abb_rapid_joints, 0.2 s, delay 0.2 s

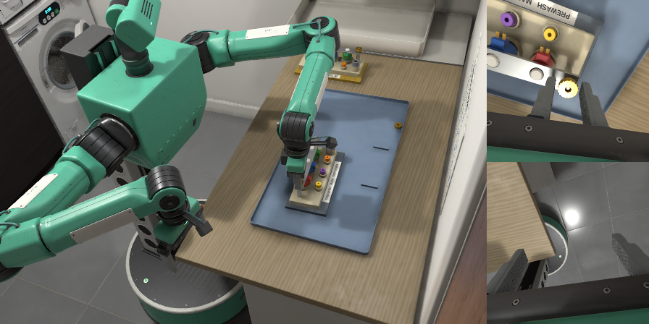R joints 140 71 -120 120 -68 98 -134, 440 -373 245, 0 0 -100, 0 -100 0, 110. L joints 100 22 -97 102 -82 85 -82, 533 18 110, 0 0 -100, 31 -95 0, 31. Torso joints 579. Base. Camera 956 -796 1161, -42 56 -72, 86 49 -12
T_ROB_R: MoveAbsJ [140.2,71.2,-119.7,120.1,-68.0,98.4,-133.6], vmax, fine, tool0;
T_ROB_R: g_MoveTo 110.0;
T_ROB_L: MoveAbsJ [99.6,21.6,-96.8,102.2,-82.1,84.9,-81.9], vmax, fine, tool0;
T_ROB_L: g_MoveTo 31.2;
Set_torso [578.5];
Set_base [0.0,0.0,0.0];

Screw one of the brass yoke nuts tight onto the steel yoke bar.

T_ROB_L: MoveAbsJ [102.4,20.9,-100.1,102.0,-80.0,82.7,-29.5], vmax, fine, tool0;
Set_base [0.0,0.1,0.0];
